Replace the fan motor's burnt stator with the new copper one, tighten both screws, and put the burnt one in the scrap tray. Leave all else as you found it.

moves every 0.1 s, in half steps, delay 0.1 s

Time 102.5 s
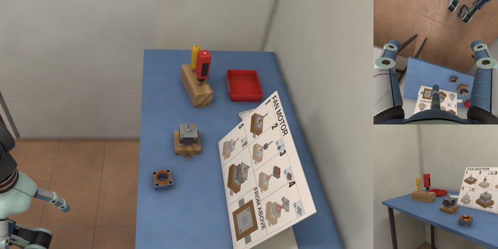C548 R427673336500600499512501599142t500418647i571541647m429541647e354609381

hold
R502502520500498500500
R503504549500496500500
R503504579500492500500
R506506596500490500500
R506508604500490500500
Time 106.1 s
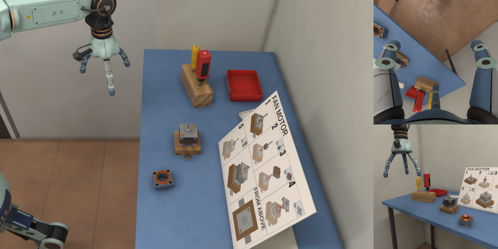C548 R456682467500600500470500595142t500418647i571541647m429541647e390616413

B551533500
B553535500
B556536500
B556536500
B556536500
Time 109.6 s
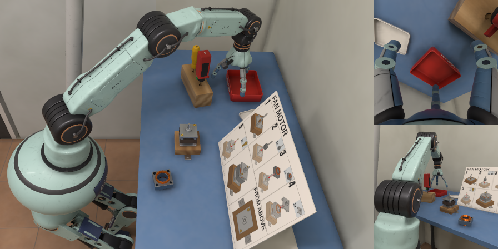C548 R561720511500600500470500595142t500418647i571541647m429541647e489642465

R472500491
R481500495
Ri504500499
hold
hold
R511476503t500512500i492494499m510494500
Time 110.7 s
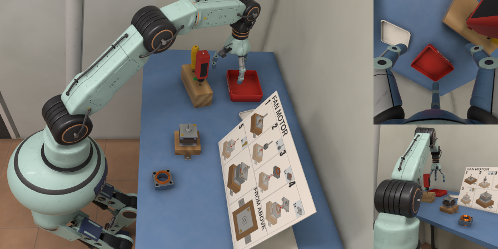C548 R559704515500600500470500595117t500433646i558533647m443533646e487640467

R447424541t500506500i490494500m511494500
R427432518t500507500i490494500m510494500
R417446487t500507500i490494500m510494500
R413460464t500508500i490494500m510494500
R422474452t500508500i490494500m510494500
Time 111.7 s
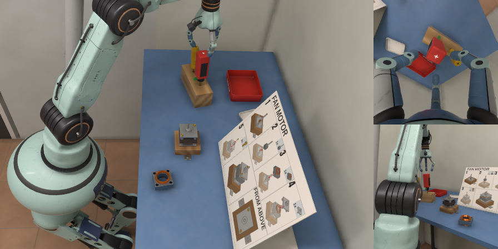C548 R530684512500600500470500595066t500457647i534520647m465520647e466620455

R499504498t500506499i492495498m508495498
R498528497t500503501i503502501m496502501
R496558498
R498582501
R500594500
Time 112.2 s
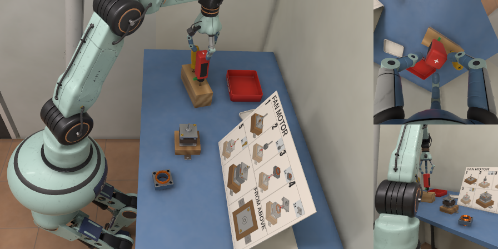C548 R530693512500600500470500595060t500461647i532519647m467519647e467620455

R500584500
R500562500i501500500
R499534498
hold
R500500500
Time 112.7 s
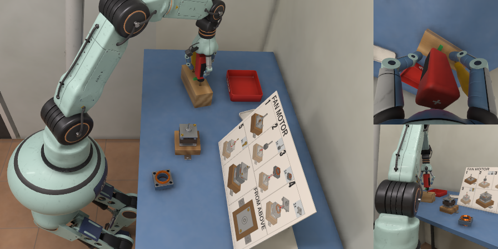C548 R530710512500600500470500595062t500461647i534520647m466520647e469622456

hold
Rt500507500i495497500m505497500
Rt500513500i489494500m511494500
Rt500513500i489494500
Rt500512500i489494500m511494500
Rt500502499i498499499m502499499
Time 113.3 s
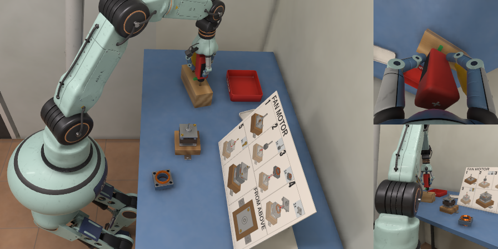C548 R530709512500600500470500595045t500472647i527516648m473516647e469622456

Rt500511495i485492493m515492493
Rt500520490i473484485m527485485
Rt500527486i465480478m535480478
R500494500i466481479m534481480
R500466500
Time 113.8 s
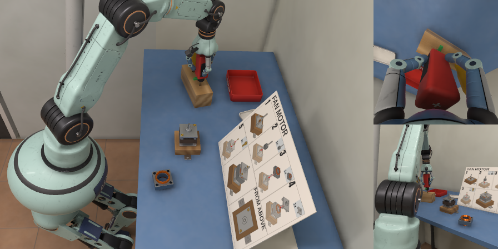C548 R530710512500600500470500595040t500475646i526514646m474514646e469622456

R500432500m533482480
R500406500
R498398497
R494410478
R489430456
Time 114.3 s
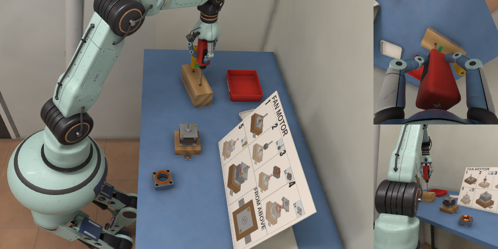C548 R530689511500600500470500595040t500475646i526514646m474514646e465618453

R483450429
R477466407499498503500
R476476396
R475484395498500501500t500524488i466483480m534483480
R476490392
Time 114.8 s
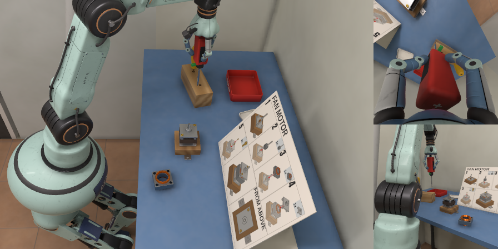C548 R524678488499600500469499595040t500475646i526514646m474514646e452611438

R476494392497500502500
R475500390
R474506393
R475512395
R477522398498498501500
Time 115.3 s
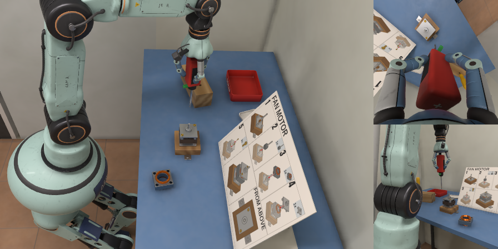C548 R516679459498600500469500595040t500475646i526515646m474515646e436607428

R482534420
R488540447497500502500
R494528473
R498510492498500501500
hold
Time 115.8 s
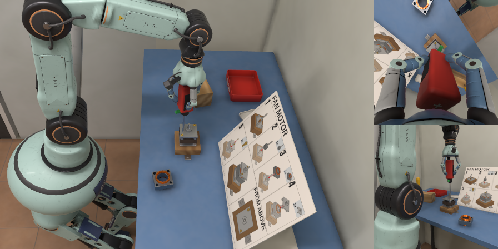C548 R512687443497600499469500595040t500475646i526515646m474515646e431607428

Ri465483479
hold
R501506502502500499500
R500512500503500498500m535484479
R497512499
R500508500
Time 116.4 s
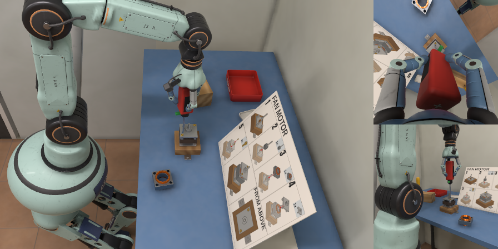C548 R512689443498600500468499595040t500475646i526515646m474515646e431607428

R500506500
R500504500
R500502500
hold
hold
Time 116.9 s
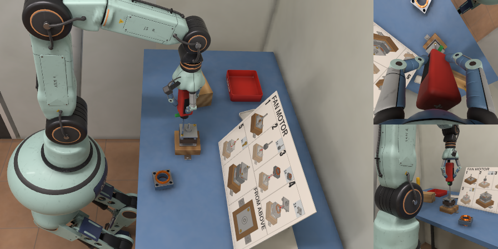C548 R512690443498600500468499595040t500476645i526515646m474515646e432607428

R500510500t500523489i464484479
R500518500
hold
R500516500t500523489i468480481m533481481
hold
hold
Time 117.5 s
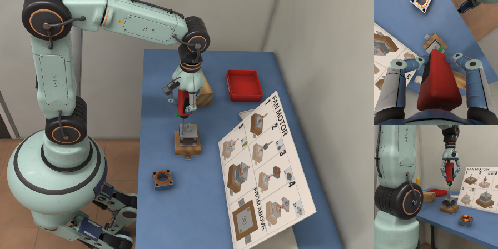C548 R512691444498600500468499595039t500476645i525516646m474515646e432607428

hold
hold
hold
hold
hold
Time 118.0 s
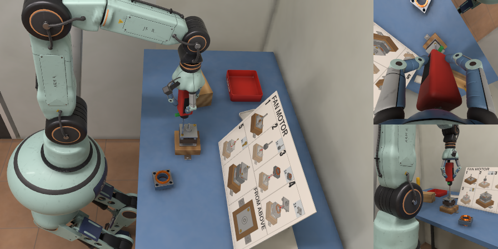C548 R512691444498600500469499595039t500476645i525515646m474515646e432607428

hold
hold
hold
hold
hold
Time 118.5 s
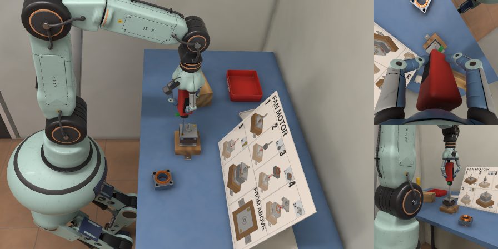C548 R512690444498600500469499595039t500476645i525515646m474515646e432607428

R502516499
hold
hold
hold
hold
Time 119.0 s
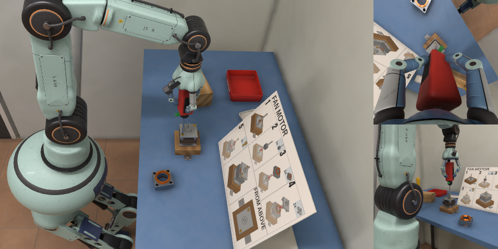C548 R513690443498600500469499595039t500476645i525515646m474515646e432607428

R499518498
hold
R500518500
R500518500
hold
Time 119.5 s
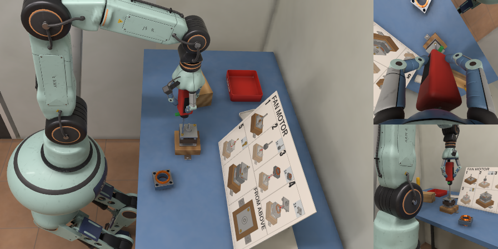C548 R512690443498600500469499595039t500476645i525515646m474515646e431607428

R500518500
hold
hold
hold
hold
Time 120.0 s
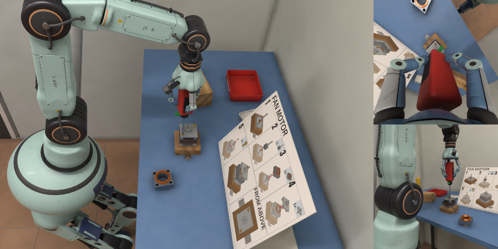C548 R512690443498600500469499595039t500476645i525515646m474515646e431607428

R500516500
R500508500
R502502499
hold
hold
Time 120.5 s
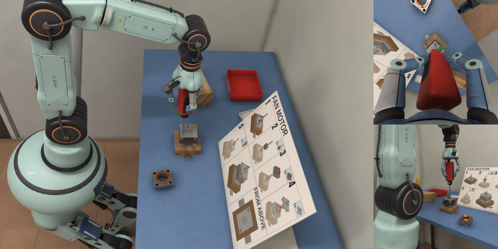C548 R513690443498600500468499595040t500476645i525515646m474514646e432607428

R497502499
hold
R500504500
hold
hold
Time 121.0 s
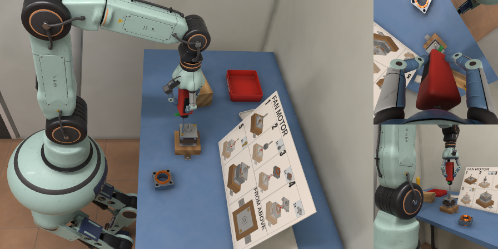C548 R512690443498600500468499595040t500476645i525515646m474514646e431607428

hold
hold
hold
hold
hold
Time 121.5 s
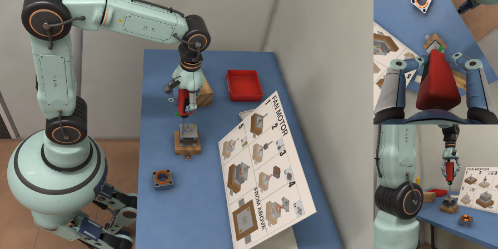C548 R512690443498600500468499595040t500476645i525515646m474514646e431607428

hold
R501488502
R505472504t500524488i468482481
R517456518
R528450533
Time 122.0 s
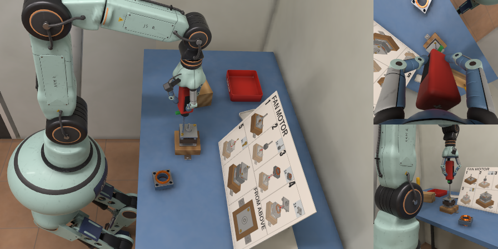C548 R513686444498600500469499595040t500476645i525515646m474514646e432607428

R535472542502498499500
R539502545
R531528535
R520540523
R509528511
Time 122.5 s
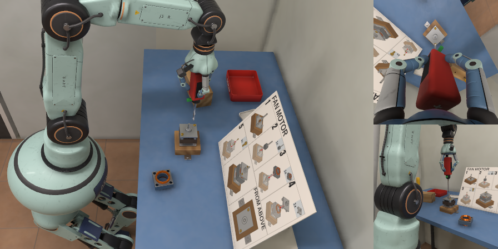C548 R522685454498600500468499595040t500476645i525515646m474514646e443608430

hold
hold
hold
R499506498
R499512498
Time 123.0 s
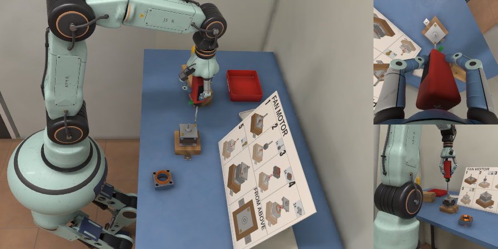C548 R523687455499600501468499595040t500476645i525515646m474514646e443608431

R499510498
R499508498
R500506500
R500504500
hold
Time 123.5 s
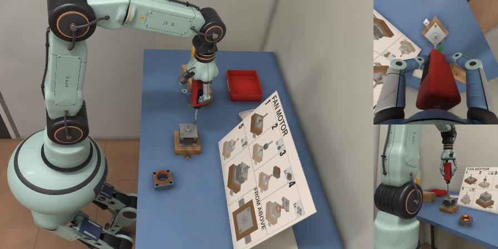C548 R523690455498600501468499595040t500476645i525515646m474514646e443609431

hold
R500510500
R500518500
R500518500
hold
hold
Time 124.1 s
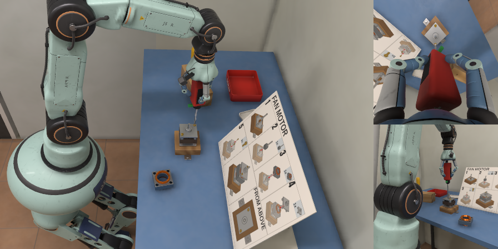C548 R523691455499600501468499595039t500476645i525516646m473514646e443608431

hold
hold
hold
hold
hold
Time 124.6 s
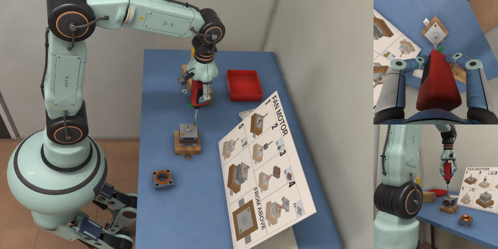C548 R523691455499600501468499595039t500476645i524516646m473514646e443608431

hold
hold
R500518500
hold
hold
